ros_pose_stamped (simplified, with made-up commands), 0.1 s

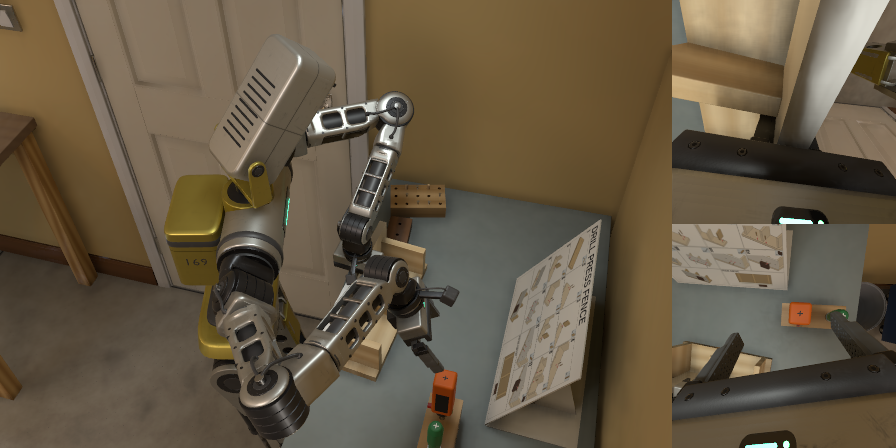R 397 -250 320, 42 0 -91, 0 -100 0, 110. L 250 90 60, 3 6 -100, -93 37 0, 18. Base. Camera 302 -1019 1445, -6 69 -73, 100 4 -5
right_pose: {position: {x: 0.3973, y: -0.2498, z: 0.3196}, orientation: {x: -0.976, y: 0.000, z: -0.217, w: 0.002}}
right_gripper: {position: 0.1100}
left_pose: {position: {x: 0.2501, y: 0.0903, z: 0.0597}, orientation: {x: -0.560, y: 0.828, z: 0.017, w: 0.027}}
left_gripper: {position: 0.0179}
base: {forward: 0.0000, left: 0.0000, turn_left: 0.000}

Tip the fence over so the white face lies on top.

right_pose: {position: {x: 0.3982, y: -0.2500, z: 0.3194}, orientation: {x: -0.976, y: 0.000, z: -0.217, w: 0.002}}
left_pose: {position: {x: 0.2502, y: 0.0903, z: 0.0517}, orientation: {x: -0.561, y: 0.827, z: 0.017, w: 0.027}}
left_gripper: {position: 0.0000}
base: {forward: 0.0000, left: -0.0001, turn_left: 0.000}
